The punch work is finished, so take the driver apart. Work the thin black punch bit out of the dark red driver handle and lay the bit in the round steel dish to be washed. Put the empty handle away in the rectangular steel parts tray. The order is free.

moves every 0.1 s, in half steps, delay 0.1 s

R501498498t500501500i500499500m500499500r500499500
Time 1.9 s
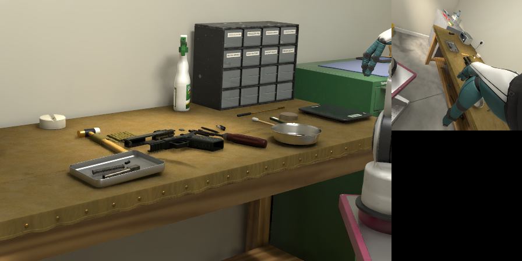C513 R628553645500600500400500509096t515488623i521606624m504606625r487607622e617468567

R481508511496516495500t500512501i500488501m500488500r500488500
R449524534492538487500t500511501i500487501
R425536549489554481500t500515501i500487501m500488500r500489500
R422538554487558480500t500513500i500488500m500488500r500489500
R419540555487560480500t500513500i500489500m500488500r500488500
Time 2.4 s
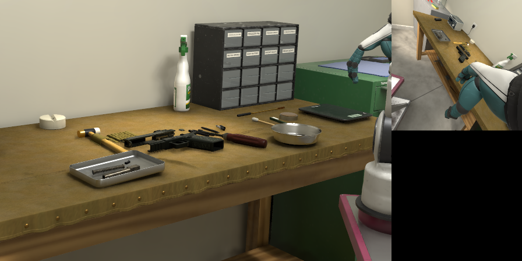C513 R617559653509599491407512536074t515502625i521591626m504593625r488594622e616468566

R421540556489560481500t500505500i500491500m500488500r500488500
R419540555490560479500t500504500m500495500r500495500
R419540555490560479500t500501500i500499500m500500499r500496500
R422538554494560484500t500510499i500496499m500499499
R424538555500560488500t500503500i500499500m500498500
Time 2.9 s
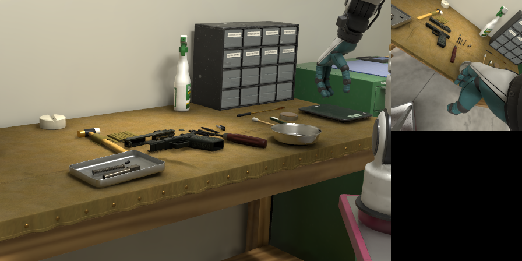C513 R596570667517594471443533575054t515512624i521580626m504582625r488581622e614469577

R424538551507558493500t500507499i500495499m500496500
R424538551515558495500t500498500i500501500m500499500
R425538549520558499500
R425538549523560501500
R426536548523560501500e436522544
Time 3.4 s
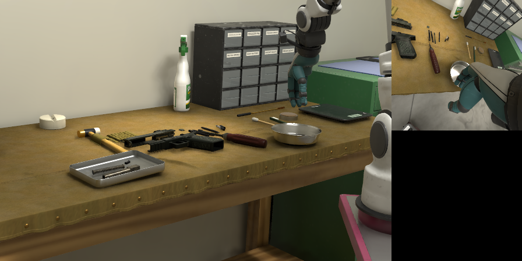C513 R575581681506596473492527596048t515516624i521578625m504579625r488580622e607472592

R424538548523560501500
R426538548522556500500
R424538548520556499500
R429538547518546498500
R434540543517534496500
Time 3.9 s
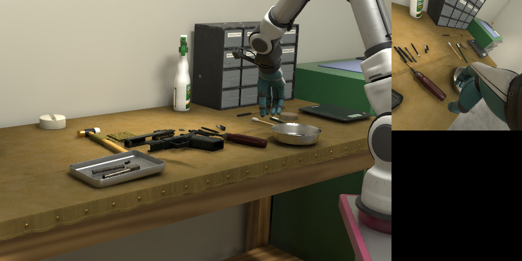C513 R555592696497600491542510590049t515515624i521579625m504579625r488580622e586480604

R439542539512520496500
R441544536509508497500
R459530526507502497500
R484512511
hold
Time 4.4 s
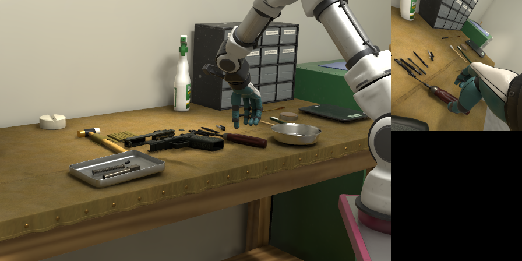C513 R541603705500600499553500585049t515515624i521579625m504579625r488580622e566494613

hold
hold
hold
R502494497
R502492497
R504492498
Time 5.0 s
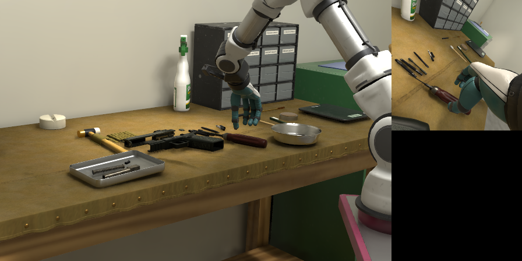C513 R541603705500600500553500585049t515515624i521579625m504579625r488580622e566494613

hold
hold
hold
R502514497
R502532497e489516514
R501538498e485520516
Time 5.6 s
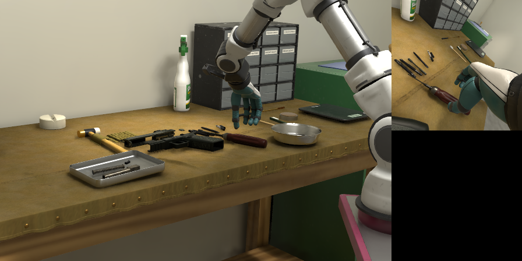C513 R541604705500600500553500585049t515515624i521579625m504579625r488580622e566494613

R503534499e484518514
R502528497e485518509
R502522497e487514508
R501512498e493510507
Re497506505
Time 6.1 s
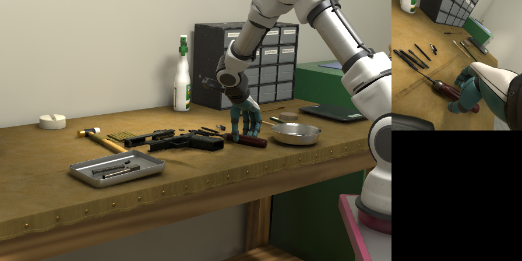C513 R541613705500600500553500585049t515515624i521579625m504579625r488580622e562498615

hold
Rt500505500i500495500m500496500r500495500
hold
Ri500495500m500496500r500495500
Rt500504500i500496500m500496500r500495500
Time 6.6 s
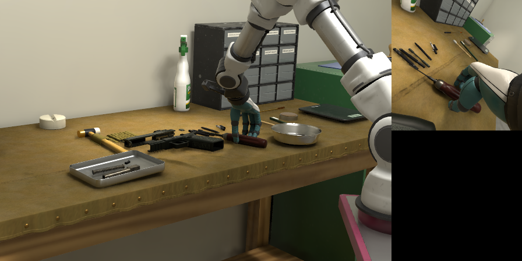C513 R541614705500600500553500585041t515519624i521575625m504576625r488575622e562499616

Ri500496500m500496500r500495500
Rt500503500i500496500m500496500r500495500
Rt500503500i500496500m500496500r500495500
Rt500503500i500496500m500496500r500495500
Rt500503500i500496500m500496500r500495500
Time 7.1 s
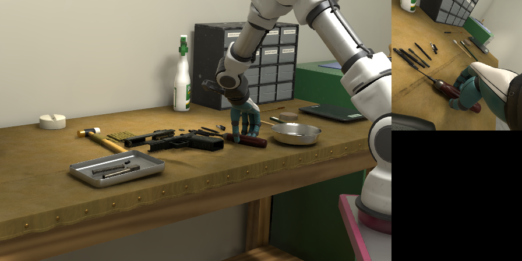C513 R541614705500600500553500585031t515523624i521569625m504570625r488568622e562499616

Rt500503500i500496500m500496500r500494500
Rt500499500i500496500m500496500r500497500
Ri500501500m500496501r500500499
Ri500501500m500496501
Rm500496500r500501500
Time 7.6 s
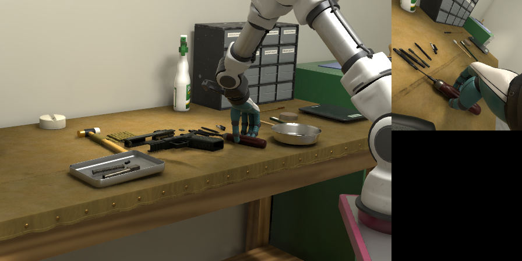C513 R541614705500600500553500585027t515522624i521566625m504564625r487564622e562499616

Rt500505499i500497499m500500499
Rt500512498i500493499m500499499r500499500
Rt501519496i500490498m500497498r500497499
Ri500491498m500495498
Rt501517496i499489497m500493498
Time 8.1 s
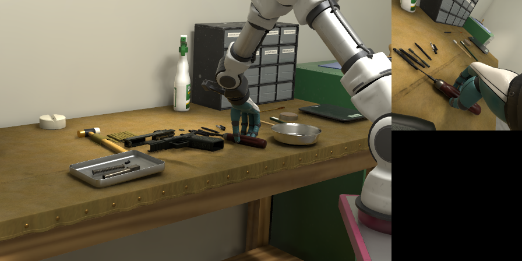C513 R541614705500600500553500585024t515525624i521565626m504564625r487564621e562499616

hold
hold
R500476496500498500500
R498454492500492500500
R492444483502480501500
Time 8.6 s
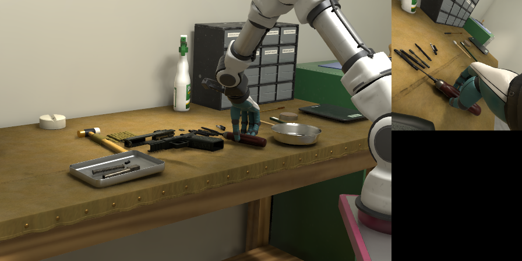C513 R541611705500600500552500585023t515525624i520564625m504563626r487563621e562498615

R486452474502468501500
R480462465500458500500
R474470459500448500500
R469480452500444500500
R467488448500444500500e529476478
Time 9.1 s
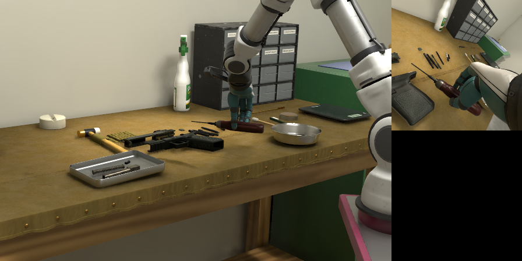C513 R535601697500600500518500598023t515525624i520564625m504563626r487563621e570488607

R467494448500444500500e527480484
R469494449500446500500e523484486
R467496448499444502500e523486491
R467496448499444502500e529488500
R469498449499444502500e540492516
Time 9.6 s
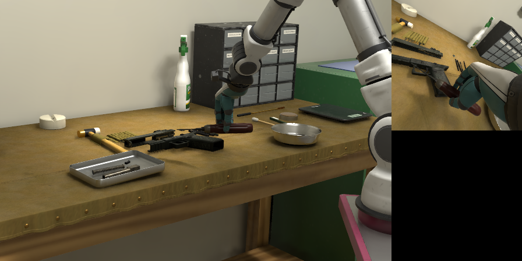C513 R526601684500600500467500594023t515525624i520564625m504563626r487563621e576483602

R470498450499446502500e557496534
R471498453499446502500e571502553
R473498454499448502500e581510567
R473498454499448502500e588522581
R472496455496448502500e597538594
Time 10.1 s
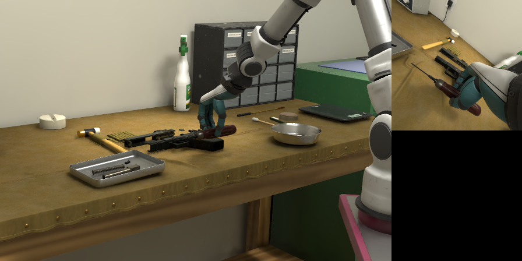C513 R517601671500600500426500567023t515525624i520564625m504563626r487563621e591482610

R470498454496452502500e587550594
R470504454498458503500e563552583
R470514454499468502500e522540555
R473524457499482502500e480520523
R481520466499492502500e472506503
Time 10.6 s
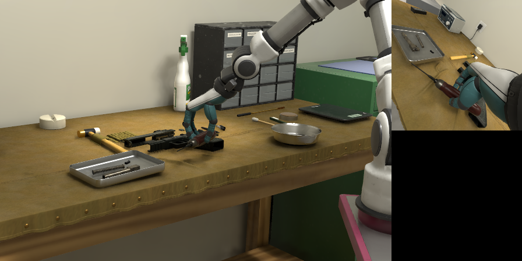C513 R509604660500600499406500535023t515525624i520564625m504563626r487563621e608492629

R495508485
Rm501494497r500500501
hold
R501496498
Rt500517496r500498499
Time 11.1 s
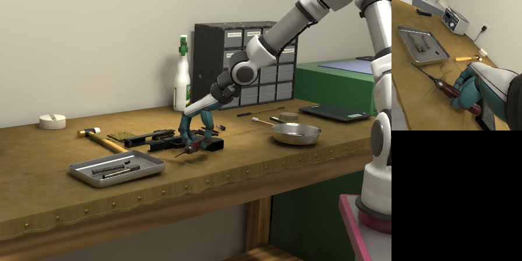C513 R507606657499600498406500533024t515525624i520564625m504564625r487564622e604492629

R501496498
R499498497
hold
hold
hold
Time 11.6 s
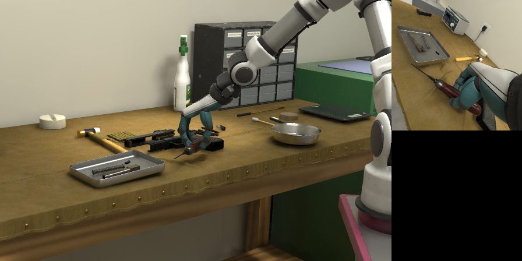C513 R507607657499600498406500533024t515525624i520564625m504563625r487563621e603492629

R500506500
R501516503500502500500
R500522504500504500500
R498518503
R500510500
hold
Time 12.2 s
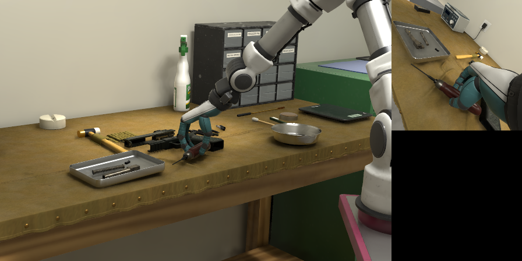C513 R506611658499600498406500535024t515525624i520564625m504563625r487563621e597492627

hold
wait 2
R501498498
R501502498
R501504498
R502502497
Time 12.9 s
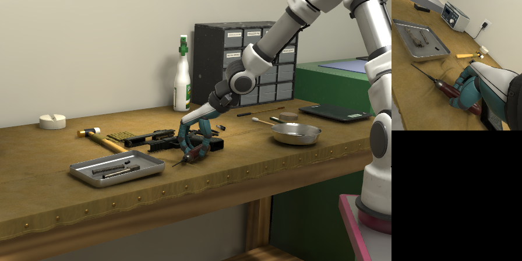C513 R506612658499600498406500535024t515525624i520564625m504563625r487563621e595492627

R502502497
R501496498
hold
hold
hold
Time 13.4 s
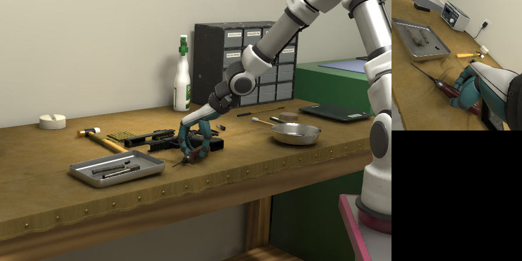C513 R506613658499600498406500535024t515525624i520564625m504563625r487563621e595492627

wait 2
Rt501514497i500492498m500496499r500499500
Rt500505499i500497499m500499499r500499500
Rt500499500i500501500m500501500r500501500
Rt500497500i500503500m500503500r500503500
Rt500495500i500505500m500505500r500505500
Rt500493500i500511500m500510500r500511500
Rt500497500i500508500m500508500
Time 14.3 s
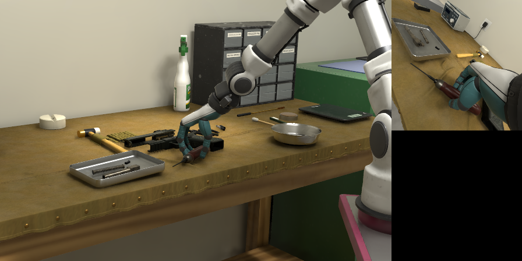C513 R506613658499600498406500535032t515521625i521568625m504568625r487567622e595492627

hold
hold
Rt500501500
R502494497
R502478497
R502460497
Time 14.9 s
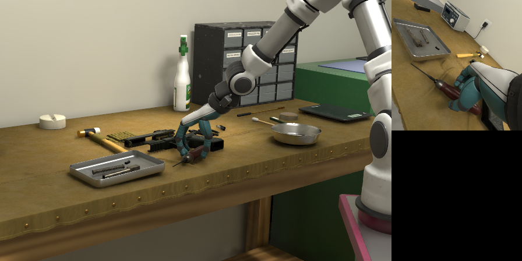C513 R506612658499600498406500535041t515519625i521575625m504574625r487575622e595492627

R503450499
R501452498
R501468498
R502486497
hold
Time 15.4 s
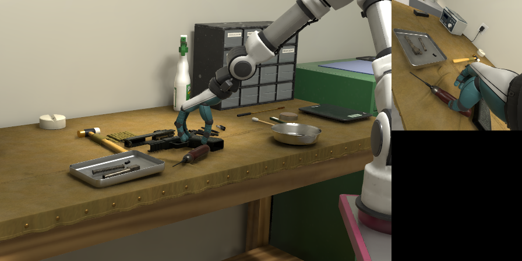C513 R506603658499600498406500535040t515519625i521575625m504574625r487575622e605492629

hold
R506494473480512487500t500507500i500494500m500494500r500494500
R509488446459524476500t500513500i500488500m500488500r500488500
R511480438451528473500t500512500i500488500m500488500r500488500
R507476433449528472500t500503499i500498499m500499499r500494500
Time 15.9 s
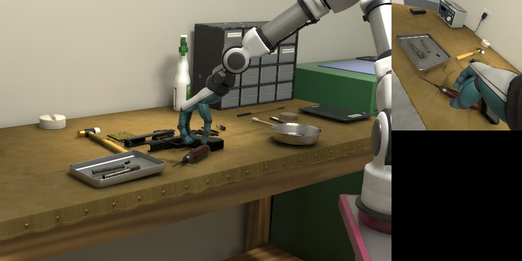C513 R508602650509597479412517544024t515527625i521567626m504566625r487567622e609496634

R504476438447528471500t501508498i500495499m500498499r500496500
R501478443447528471500t500501500i500498500m500499500e483536534
R498480451447530471500t500507498i500493499m500495500e479542536
R497484457447528471500t501511497i500492498m500495499e474544536
R494488465447528471500t499500500i501500500m500501500e472548536
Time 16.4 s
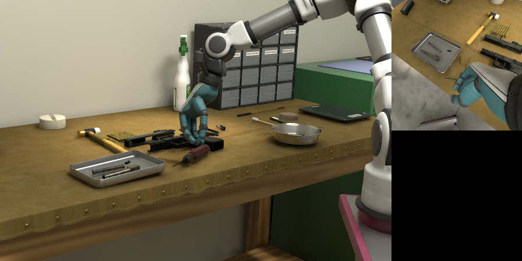C513 R508596634519572433434560546010t515535623i521559625m504561625r487561622e606504641

R492490471450528470500t500503500i500499500m500500499e472552536
R489492476450528470500t499494502i500503501m500501501
R485492479449528472500t500503499i500498499m500498500
R484492485449528472500t500496501i500502501m500499501
R483494489449528472500
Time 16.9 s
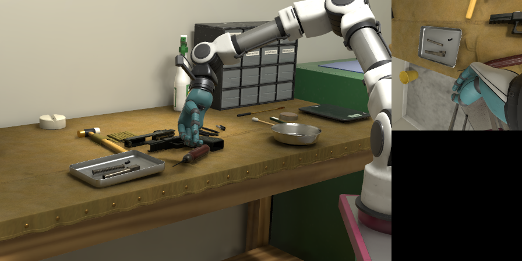C513 R505592626511528405464591523006t515537623i521558624m504560625r487561622e600516650

R481496492449528472500e485566533
R482496495449528472500t500498501e489566531
R479498499449528472500e492566531
R479502503449528472500e494564527
R480508506452526474500e498562525
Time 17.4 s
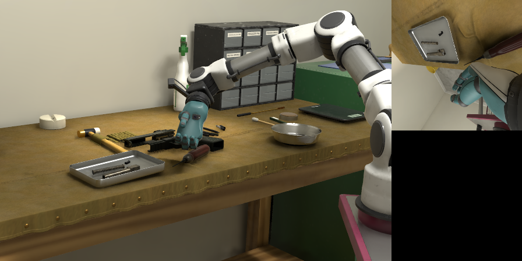C513 R498590626486481403490598482012t515533624i521560625m504560625r487561622e596532658

R484514506460522477500e501558520
R490524505472516484500
R494530501482510491500
R498520499
R501504498498502499500
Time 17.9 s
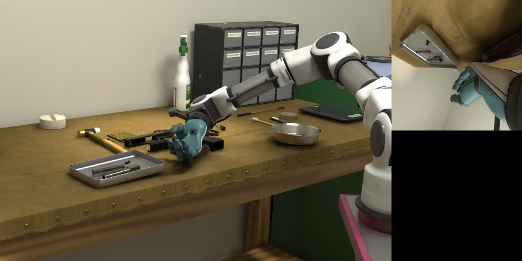C513 R494596628467458415501590456012t515533624i521560625m504560625r487561622e596546663

hold
hold
R502504497
R502512497
R501514498
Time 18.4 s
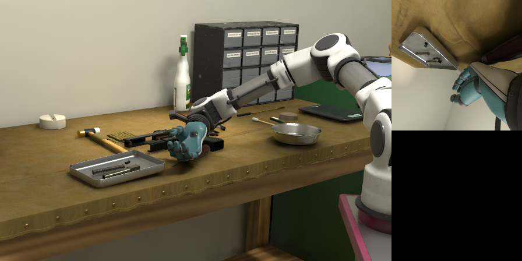C513 R494597628467458415501590456012t515533624i521560625m504560625r487561622e596547663

R501512498
R501514498
R502512497
R502516494
R498520492
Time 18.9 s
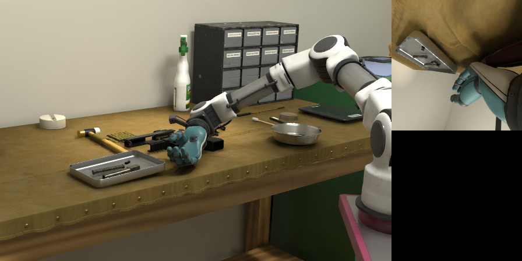C513 R494600627466460415501590457012t515533624i521560625m504560625r487561622e595548663

R497524491
R498528489
R499526490
hold
hold
